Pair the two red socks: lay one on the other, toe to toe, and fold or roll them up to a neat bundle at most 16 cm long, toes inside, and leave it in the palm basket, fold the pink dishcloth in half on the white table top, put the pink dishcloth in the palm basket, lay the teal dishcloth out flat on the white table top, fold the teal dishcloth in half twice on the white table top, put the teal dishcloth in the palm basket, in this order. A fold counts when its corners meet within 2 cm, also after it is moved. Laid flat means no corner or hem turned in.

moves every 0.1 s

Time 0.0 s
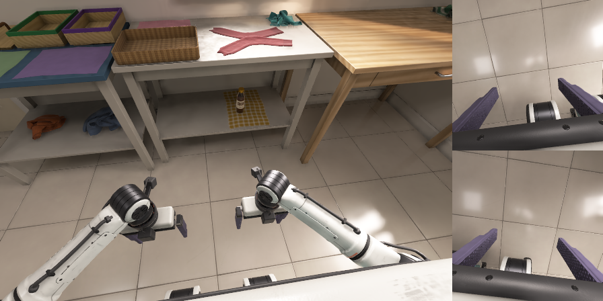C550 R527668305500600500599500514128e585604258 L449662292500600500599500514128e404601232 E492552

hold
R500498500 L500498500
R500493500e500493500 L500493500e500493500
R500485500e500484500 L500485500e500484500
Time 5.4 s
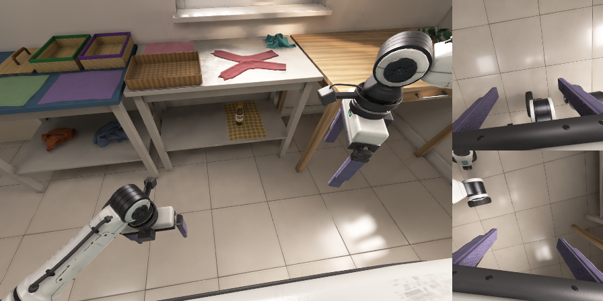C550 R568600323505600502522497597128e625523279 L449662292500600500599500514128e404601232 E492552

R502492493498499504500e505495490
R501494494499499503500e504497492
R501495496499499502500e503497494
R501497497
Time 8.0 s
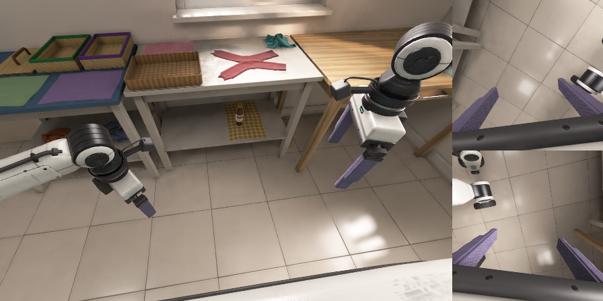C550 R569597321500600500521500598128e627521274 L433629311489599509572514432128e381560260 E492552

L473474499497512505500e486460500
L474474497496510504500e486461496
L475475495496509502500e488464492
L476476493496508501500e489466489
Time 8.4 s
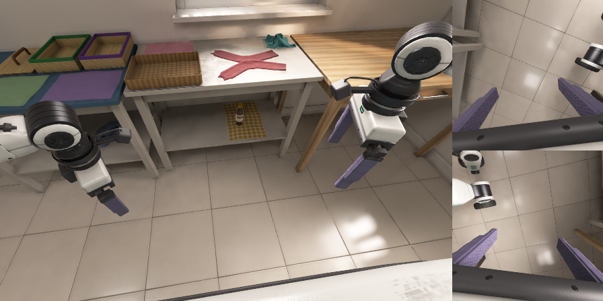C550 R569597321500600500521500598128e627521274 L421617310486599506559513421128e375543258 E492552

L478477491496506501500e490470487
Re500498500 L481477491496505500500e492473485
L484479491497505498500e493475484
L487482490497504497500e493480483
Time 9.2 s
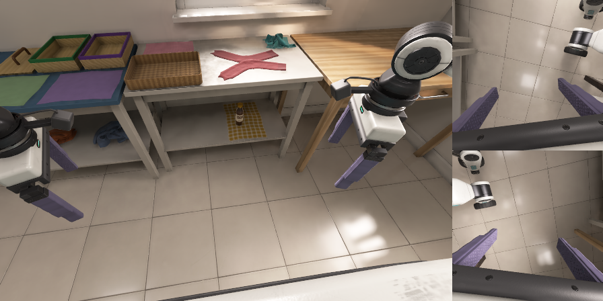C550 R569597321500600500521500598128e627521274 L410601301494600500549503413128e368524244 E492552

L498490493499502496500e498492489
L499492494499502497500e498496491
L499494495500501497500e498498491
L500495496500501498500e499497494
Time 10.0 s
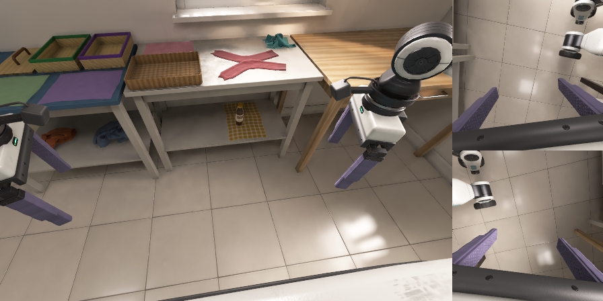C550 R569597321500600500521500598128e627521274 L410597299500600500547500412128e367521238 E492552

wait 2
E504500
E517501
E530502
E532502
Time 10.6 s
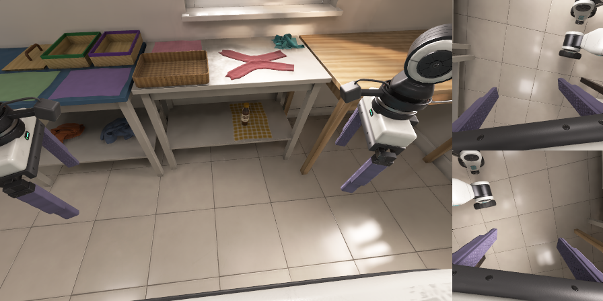C551 R574597317500600500527500596128e629521267 L414597304500600500542500409128e367521245 E496552

hold
hold
hold
hold
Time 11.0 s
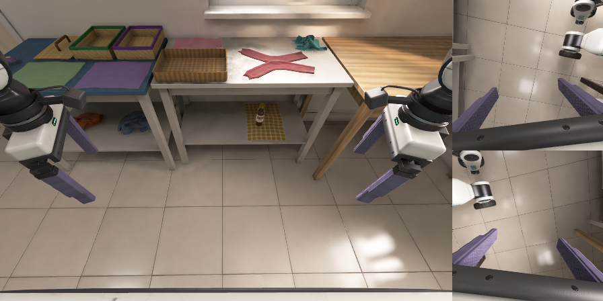C551 R580597311500600500534500594128e631521257 L420597310500600500535500406128e368521255 E500552

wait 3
B502500498
B508500492
B518500482
B529499472
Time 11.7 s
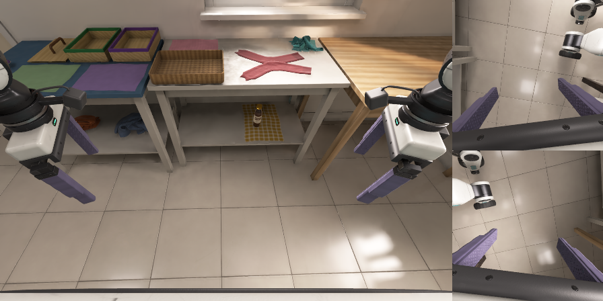C551 R580597311501600500534499594128e631521258 L420597310500600500535500406128e368521256 E500552

L501501502 B538499463
R501501500 B546498456
B553498449
B559497443
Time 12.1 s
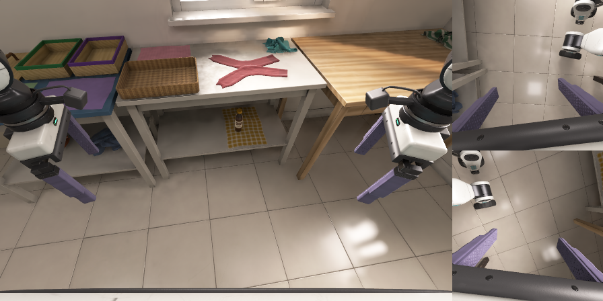C551 R580597311500600500534500594128e632521257 L420597310500600500535500406128e369521256 E500552

L501500501 B563496439
B565496436
B566496435
L500500500 B566496435
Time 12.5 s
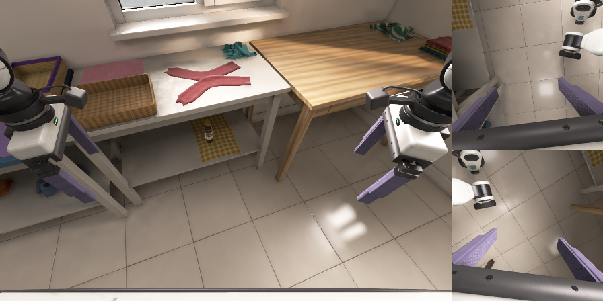C551 R580597311500600500534500594128e632521257 L420597310500600500535500406128e369521256 E500552

B564496437
B560496441
B555497446
B548498453
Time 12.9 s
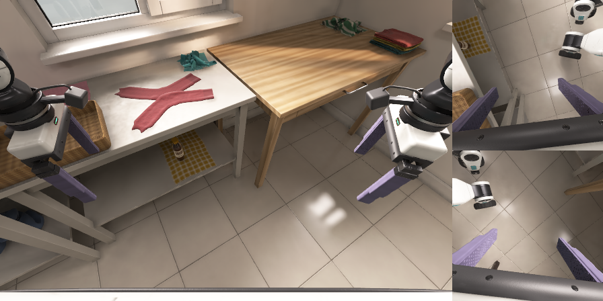C551 R580597311500600500534500594128e632521257 L420597310500600500535500406128e369521256 E500552

B541499460
B532499468
L499499499 B523499477
B513500487
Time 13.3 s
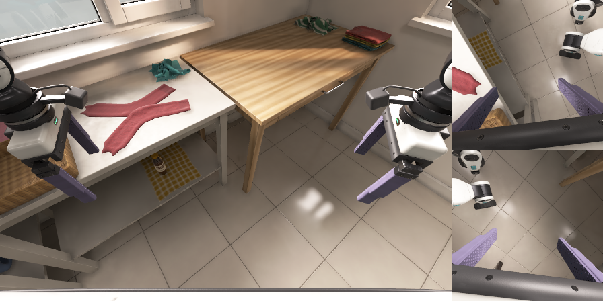C551 R580597311500600500534500594128e631521257 L420597310500600500535500406128e369521255 E500552

R499499500 L499499498 B506500497
B507500507
B516500516
B528501525
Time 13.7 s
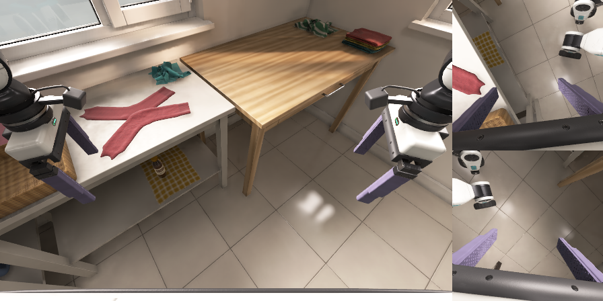C551 R580597311500600500534499594128e631521258 L420597310500600500535500406128e368521256 E500552

B538501533
R499501502 L499501501 B546502540
B553502546
B559503552
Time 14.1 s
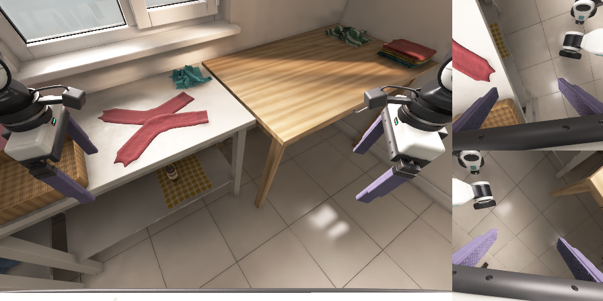C551 R579597311500600500534500594128e630521264 L419597310500600500535500406128e367521256 E500552

B563503556
L499501500 B565504558
B566504559
B566504559
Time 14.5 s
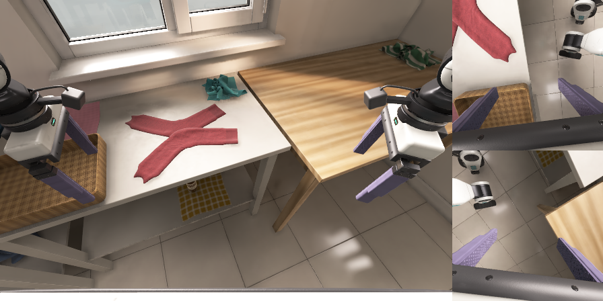C551 R579597311500600500534500594128e631521258 L419597310500600500535500406128e368521255 E500552

R499500500 B564503558
B561503555
B556503550
B550502544
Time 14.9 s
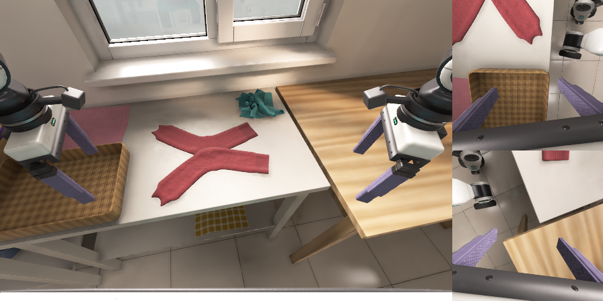C551 R579597311500600500534500594128e631521258 L419597310500600500535500406128e368521255 E500552

R500499499 B542501537
B533501530
L501499499 B524501522
B514500513
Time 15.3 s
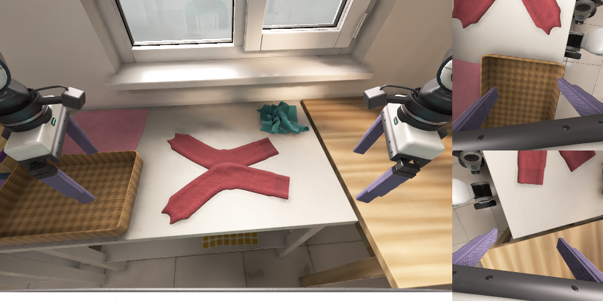C551 R579597311501600500534500594128e631521258 L419597310500600500535500406128e368521255 E500552

R501500499 L501500500
hold
hold
R500500500
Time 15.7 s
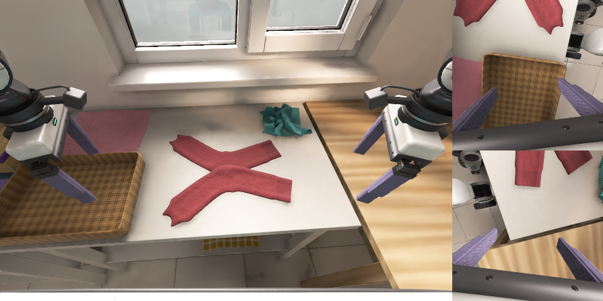C551 R579597311500600500534500594128e631521258 L420597310500600500535500406128e368521256 E500552

hold
hold
R495503505500499500486 L504502506500501500486
R490506512500498500472 L510506514500503500472
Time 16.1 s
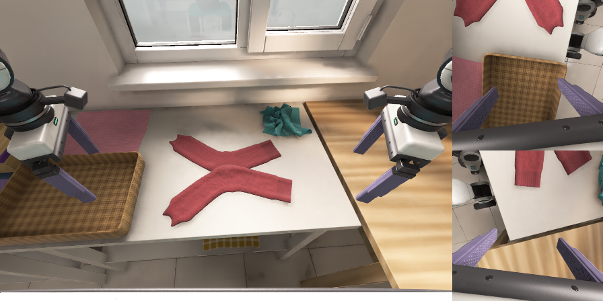C551 R579598312500600500533500594128e631521259 L420597311500600500534500406128e369521257 E500552

R483510522500497500500 L517511524500505500500
R476514529500496500460 L523514533500507500460
R472517533500495500472 L527516538500508500474
R471517535500494500479 L528517540500508500481e531499541
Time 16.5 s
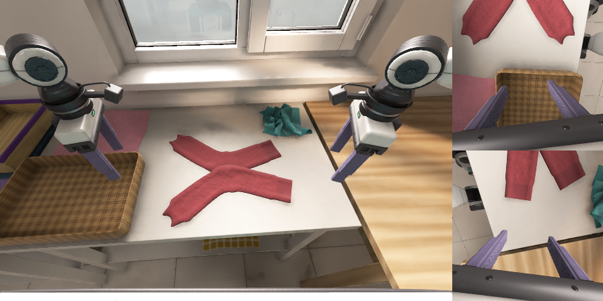C551 R569603323501600499528500596086e622519274 L430603324500600499525499403086e378519273 E500552

R470517536501494501500e468501537 L528517541501509500500e533501539
R470517536501495501486 L528517541501509500486e535507536
R471517536501495500500 L529517541501508499500e537509533
R470517536501495500486 L529517541501508499486
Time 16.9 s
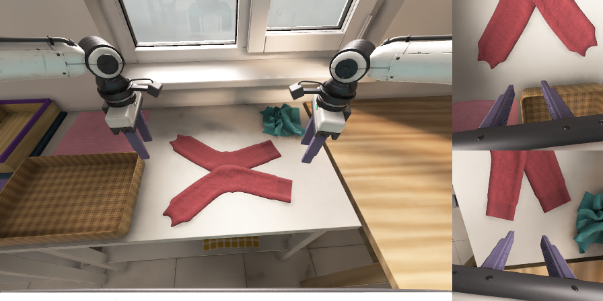C551 R556611339501600499519501598057e607521289 L442611342500600499512499401057e394522289 E500552

R470517537501495501500 L528516541501509500500
R471517536501494501493 L528517541501509500493
R472516535501494500500 L527517539501508500500
R474514532501495500500 L525515536501508500500
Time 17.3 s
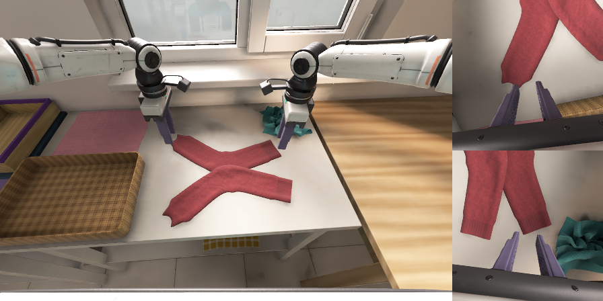C551 R543619355500600499511501599036e589529300 L454619360500600498499498400036e414530301 E500552

R481511524501497500500 L519510528502506500500
R488507516501498500500e478505506 L512507518502503500500
R495503508e490500502 L505503509501502500500
R499500503
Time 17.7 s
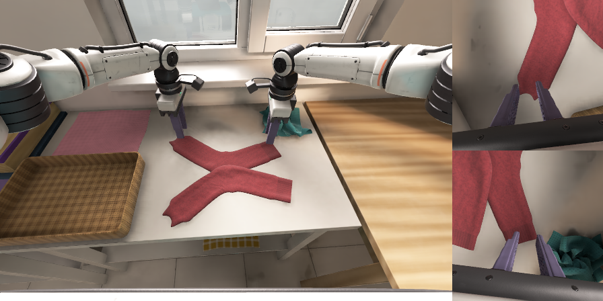C551 R536622362500600499507501600036e578532304 L460622368500600499493499400036e427536304 E500552

hold
L499499501
hold
R500501500 L500501501
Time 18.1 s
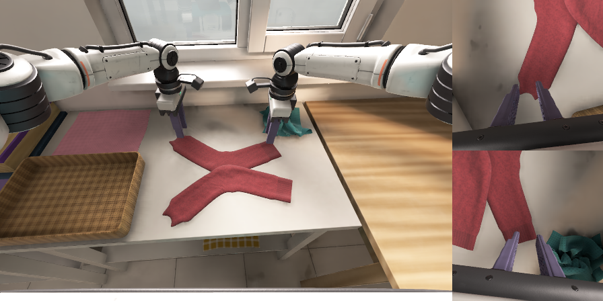C551 R537622362500600500507500600036e578532304 L460622368500600500492500400036e426536304 E500552

R501507500 L501506500
R501514499 L502513499
R501520498 L503521499
R501523498 L504524499e508512500
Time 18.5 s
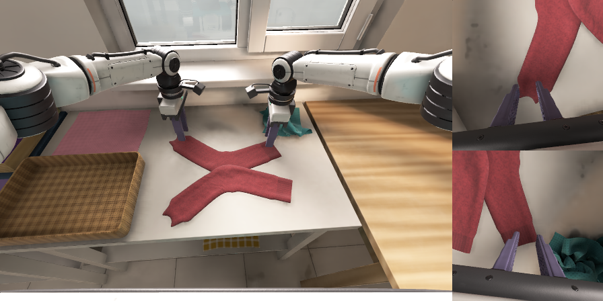C551 R537626362500600500508500600036e578535304 L461626368500600500492500400036e428539304 E500552

R501521499 L503521499e508508500
R501515500 L502515500e505507499
R500509500 L500509500
R500509500 L500509500
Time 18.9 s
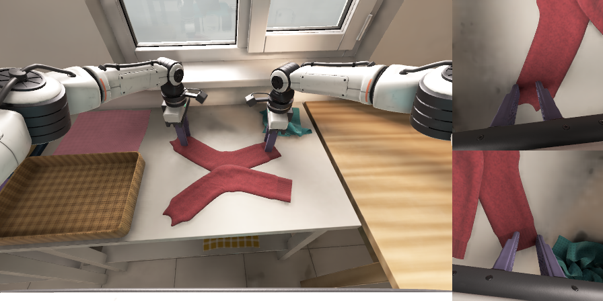C551 R537633362500600500508500600036e577539305 L462633369500600500492500400036e431542305 E500552

hold
hold
hold
R500510499500500500495 L501510499500500500495
R500512499500500500490 L501511498500500500490
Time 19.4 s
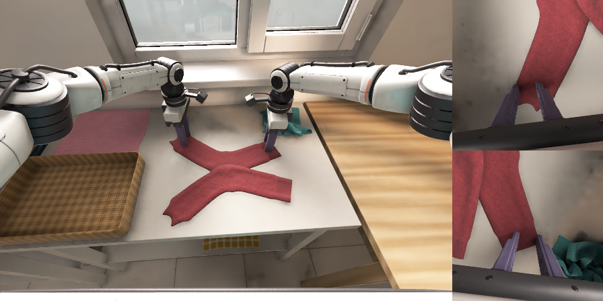C551 R537633362500600500508500600036e577539305 L462633369500600500493500400036e431542305 E500552

R500513497499500500490 L501513497500500500490
R500514496499500500490 L501514496500500500490
R500515496500500500490 L500514497500500500490
R500515494499500500490 L500514496500500499490
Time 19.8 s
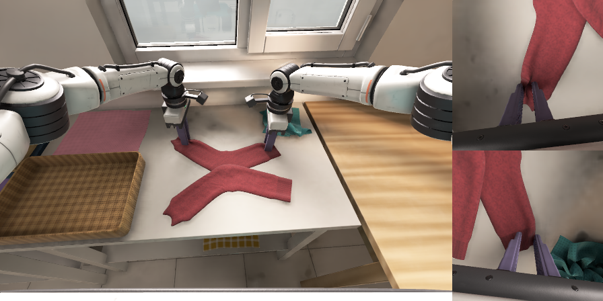C551 R537633362500600501508499600026e578539305 L462633368500600500492500400018e430542305 E500552

R500515493499500500490 L500514496500500499491
R501515495499500500491 L500514496500500500492
R501515494499500500492 L500514496
R501515495499500500495 L499514496
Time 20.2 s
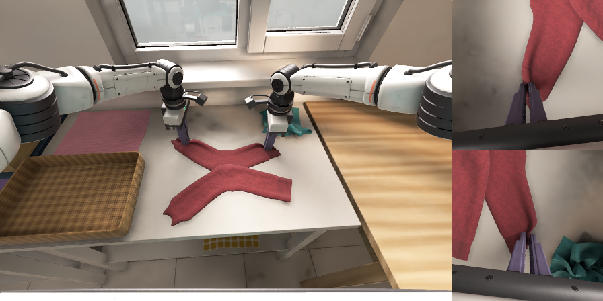C551 R537633360500600501508499600008e579538305 L462633367500600501493501400007e427541305 E500552

R501515495 L499514495
R501515495 L499514495498501500495
hold
R501515494 L499514496
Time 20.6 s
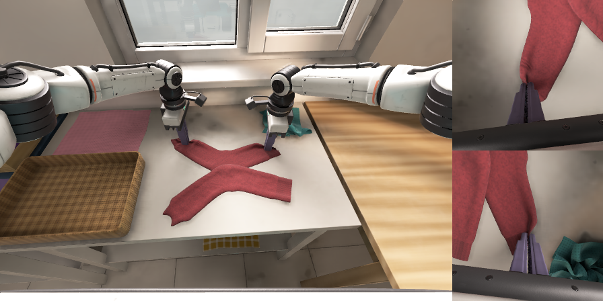C551 R537633360500600502508498600004e580538304 L462633366501600501492501400003e426541305 E500552

R501515494498500500490 L499514495
hold
hold
R501507494 L499506495
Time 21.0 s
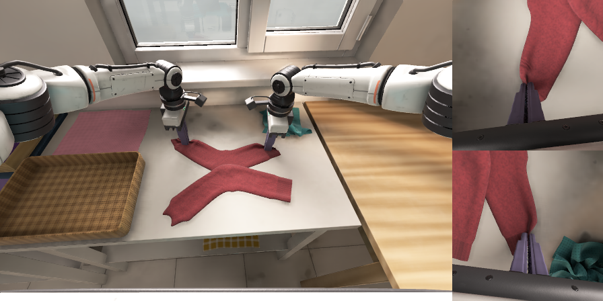C551 R537633360500600502508498600003e580538304 L462633366500600501492502400003e426540305 E500552

R501496495 L500496495
R501478497e506483499 L500477496499499500500
R500458498500499500500e507472498 L500458497501499500500
R498448495502497500500e512468495 L500448494502498500500
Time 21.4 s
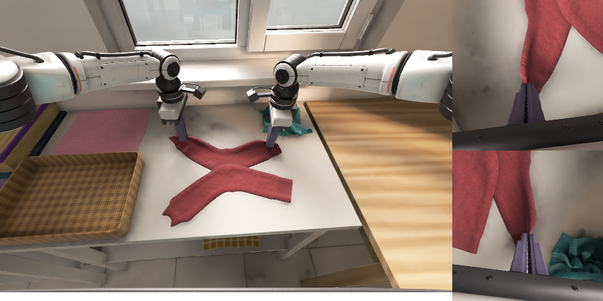C551 R537623357500600501507499600003e583531303 L462623363500600501493501400003e421534303 E500552

R498449492503496500500e516469492 L500449489503495500500
R499456490505493500500e518473490 L500456481505493500500
R499465489506491500500e518477489 L500465472506491500500
R498477491507489500500 L500478462507489501500
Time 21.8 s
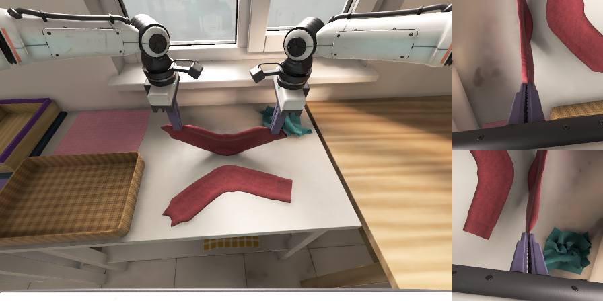C551 R536604353499600509497491600003e591519299 L462604355500600509503509400003e410519298 E500552

R497487495508488501500 L501487456508488501500e475476482
R498494496507489501500 L502494456507489500500e482481485
R499496497506491501500 L502496463505491500500
R499498499504495501500 L501499479502494500500
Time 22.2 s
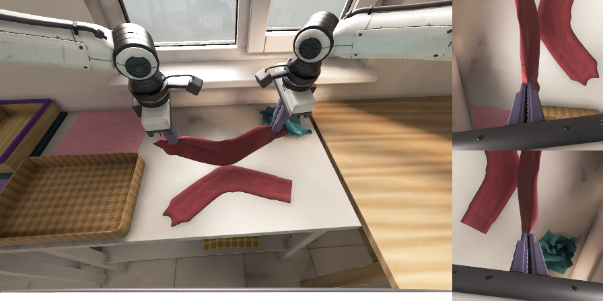C551 R535599351496598519481480596003e597516295 L463599337497598521519521404003e401511291 E500552

R500500500501498500500 L500501493
hold
hold
hold
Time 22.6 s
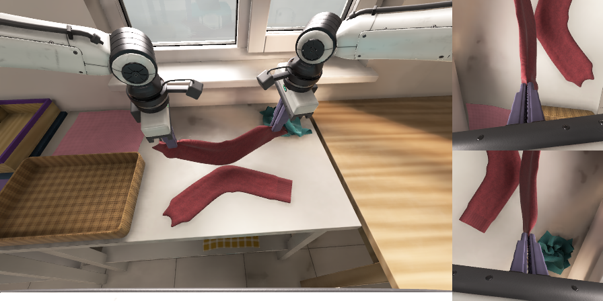C551 R535599351496598520479480596003e597516295 L463599336496598520521521404003e401511291 E500552

hold
R500501500
R500502499
hold
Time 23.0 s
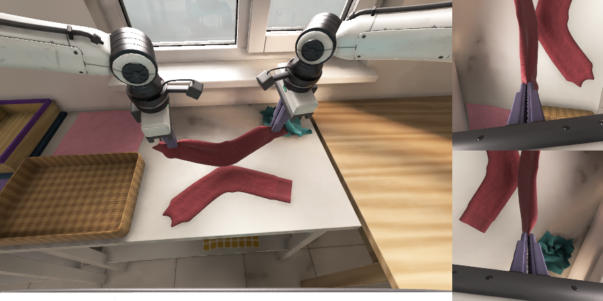C551 R535600351496598520480480596003e597516295 L463600336496598520521521404003e401511291 E500552

hold
hold
hold
hold
hold
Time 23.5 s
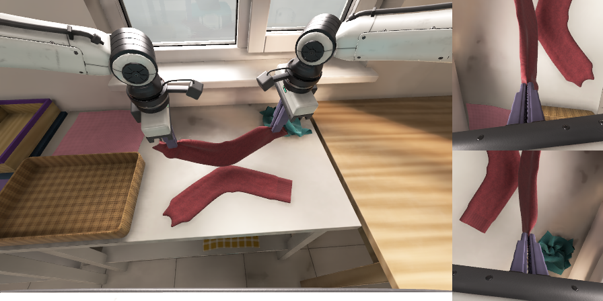C551 R535600351496598520480480596003e597516295 L463600336496598520521521404003e401511291 E500552

R502504494503500501500 L502504494503500501500
R503509486506501501500 L504509487506501502500
R506516476510501502500 L506516478510501503500
R507523469513500502500 L507524470512500503500
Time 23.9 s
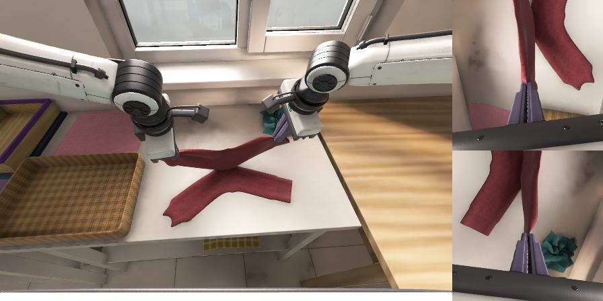C551 R537605343494595531481468593003e604517291 L465605328493595531519532407003e402511291 E500552

R508529464514500503500 L508530465514500503500
R508533463514500503500 L507533464514501503500
R507535464515500503500 L506534464515500503500
R506533466515500503510 L506533466515500503510e548541523
